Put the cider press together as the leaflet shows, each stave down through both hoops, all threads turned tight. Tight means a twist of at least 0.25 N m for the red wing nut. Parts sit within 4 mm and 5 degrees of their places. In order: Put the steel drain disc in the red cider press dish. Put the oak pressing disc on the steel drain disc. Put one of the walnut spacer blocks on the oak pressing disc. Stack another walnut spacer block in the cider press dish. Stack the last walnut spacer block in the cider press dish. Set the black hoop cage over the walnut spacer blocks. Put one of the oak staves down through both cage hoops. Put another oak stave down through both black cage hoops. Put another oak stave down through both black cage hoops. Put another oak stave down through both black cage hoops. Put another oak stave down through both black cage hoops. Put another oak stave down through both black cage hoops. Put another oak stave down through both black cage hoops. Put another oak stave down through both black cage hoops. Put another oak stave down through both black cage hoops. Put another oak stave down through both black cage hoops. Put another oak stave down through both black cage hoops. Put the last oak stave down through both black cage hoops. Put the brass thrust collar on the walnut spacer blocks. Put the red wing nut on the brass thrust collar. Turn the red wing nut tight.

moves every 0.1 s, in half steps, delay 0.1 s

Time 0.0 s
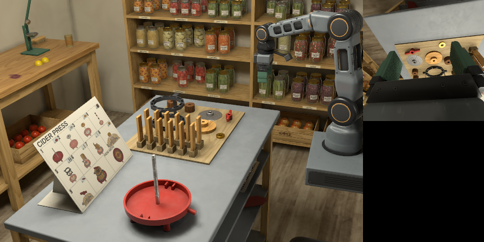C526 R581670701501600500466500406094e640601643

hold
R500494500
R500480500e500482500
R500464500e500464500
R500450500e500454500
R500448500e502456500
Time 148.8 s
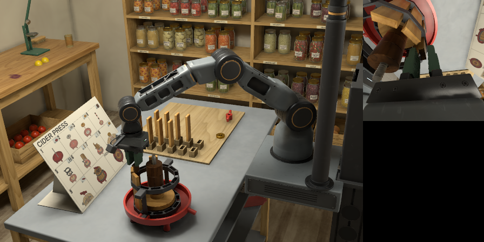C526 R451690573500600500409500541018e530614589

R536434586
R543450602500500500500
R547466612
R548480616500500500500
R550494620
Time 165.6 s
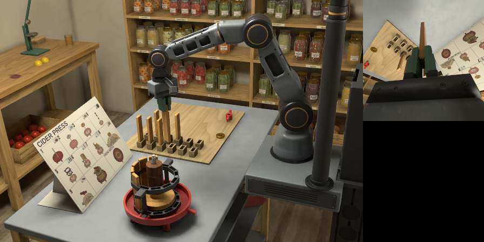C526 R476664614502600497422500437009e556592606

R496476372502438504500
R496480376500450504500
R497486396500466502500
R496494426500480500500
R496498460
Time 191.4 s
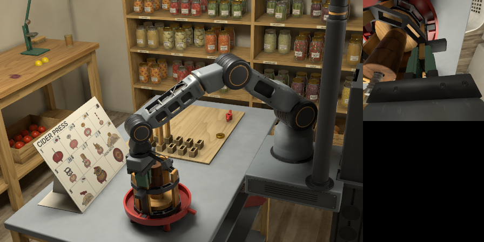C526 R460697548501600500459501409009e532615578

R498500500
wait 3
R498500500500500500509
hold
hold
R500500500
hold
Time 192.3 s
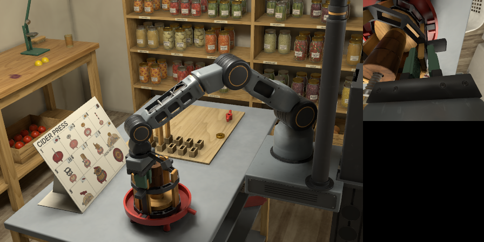C526 R459698548501600500459501409018e532616578

R500492500
R500482500
R500458506
R501434516498498500500
R500418538498490500500
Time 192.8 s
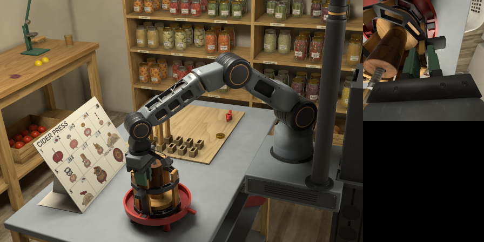C526 R460694548501600500459501409018e533614578

R499416564500480500508
R500426590502472500500
R501440608500464500500
R504456620500458500500
R504466628500454500500
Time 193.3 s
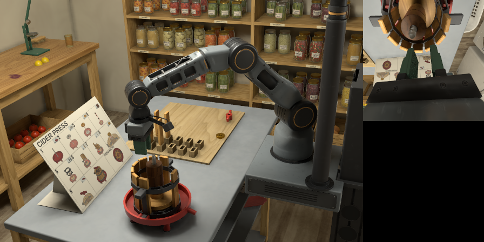C526 R460674566501600500478500403026e540605588

R504480628502452498500
R504486630502448498500
R506496630502446500500
R506500630502444500500
R506508632502444500500
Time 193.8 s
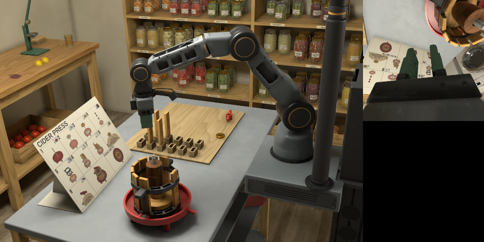C526 R461669599501600500522499402026e544600601

R506514630502446500500
R508522628500446500500
R508526626500448502500
R506532626500450502500
R506538624502452502500
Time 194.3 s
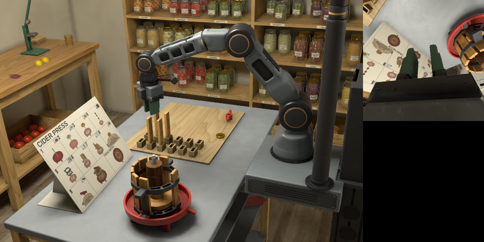C526 R464673633501600500565499424026e543601613

R508548622502454500500
R508556618502458500500
R507566604500466500500
R504572590500476502500
R503564564500484502500
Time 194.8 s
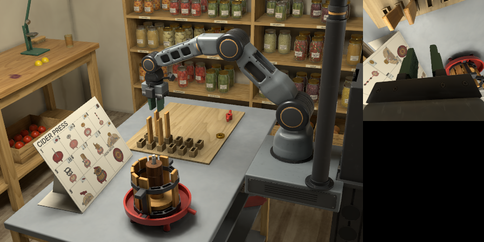C526 R466685663501600500589499454026e538610627

R502548538
R499524516
R498510504502500500500
hold
hold
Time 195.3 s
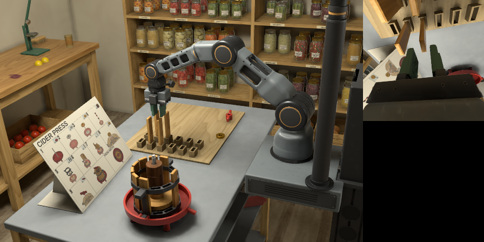C526 R467696673500600499592500461026e536616633

R500504500
R502512502
R502524504500502500500
R500534504
R500538504
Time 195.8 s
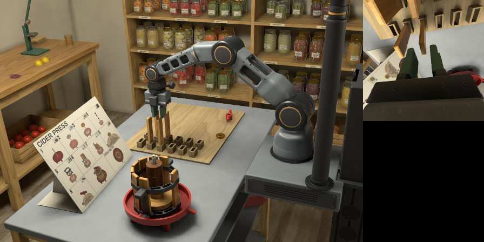C526 R467698673500600500592500460026e535617633

R500536502
R500526500
R500516500500500500494
R500506500
hold
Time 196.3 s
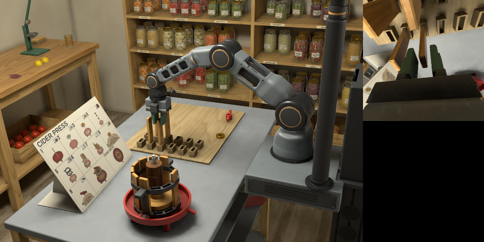C526 R467706674500600500592500460026e533620635

R500500500500500500494
R500500500500500500494
R500500500500500500494
R500500500500500500495
R500500500500500500496
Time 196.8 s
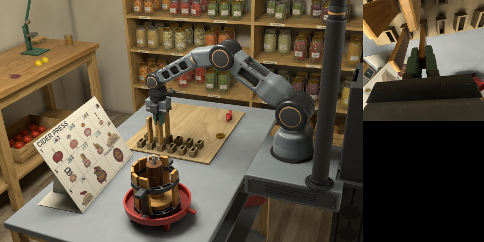C526 R467706674500600500592500460012e533620635

hold
hold
R500498500500500500497
R500490500
R500480500
R502460498
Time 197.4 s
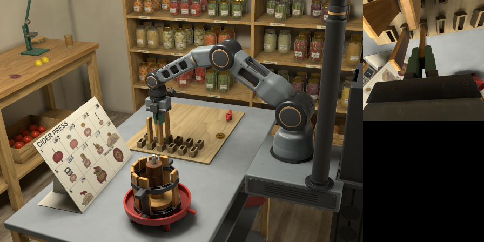C526 R467705674500600500592500460009e533620635

R502442492
R501422476500504500500
R502412458500506500500
R503404434500512500500
R506408416500518500500
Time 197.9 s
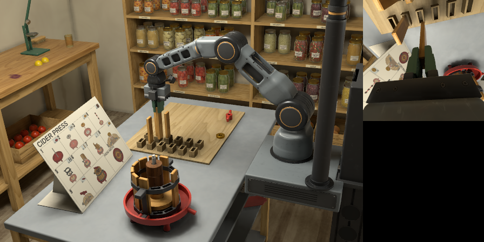C526 R467687668500600500590500457009e538612630

R505414400500524500500
R505422394498526500500
R503426390498530500500
R503428386498532500500
R503436386498532498500
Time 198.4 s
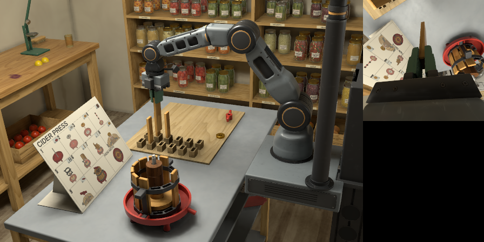C526 R468666641499600500578501437009e547599616

R504440382498534498500
R504446378498536500500
R504450378498536500500
R502454376498536500500
R500460374500534500500
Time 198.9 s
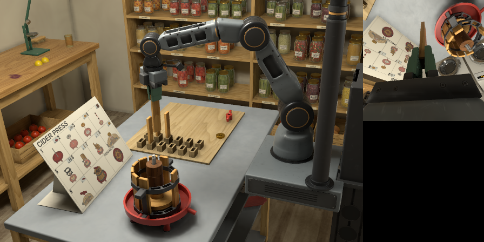C526 R468651610499600500555501417009e553594605

R502466372500534498500
R502472370498532498500
R502484372498530500500
R502494370498530500500
R504508370498528500500
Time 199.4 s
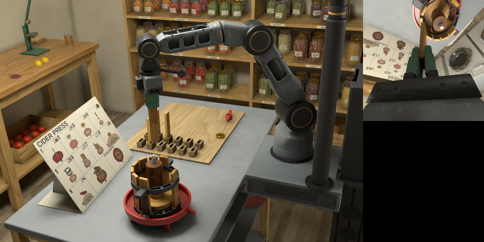C526 R469644577499600501529501404009e553594595

R502524374498526498500
R501546392500520500500
R502562412500514500500
R501560442498508500500
R501544470
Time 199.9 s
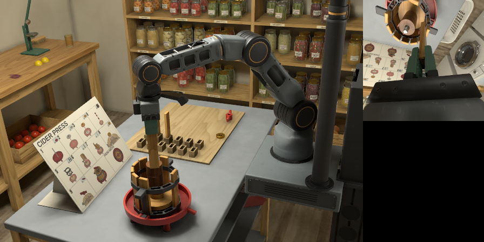C526 R469654549500600501510501401009e548600583

R500524490
hold
hold
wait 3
R498502500
R498508502
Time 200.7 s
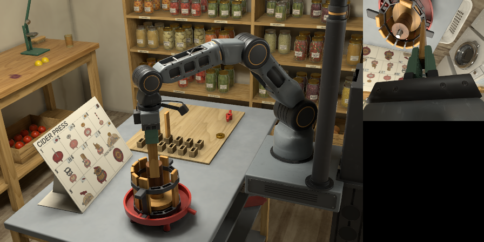C526 R469658547500600500510500400009e547601581

R498524502
R500540500502500498500
R500550500
R500556500
R500560500
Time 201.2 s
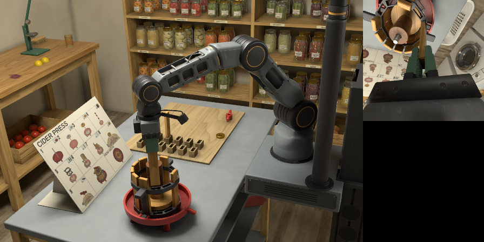C526 R469667547501600501510501400009e545602581

R500562500
R498568500
R500574500
R500572500
R500568500
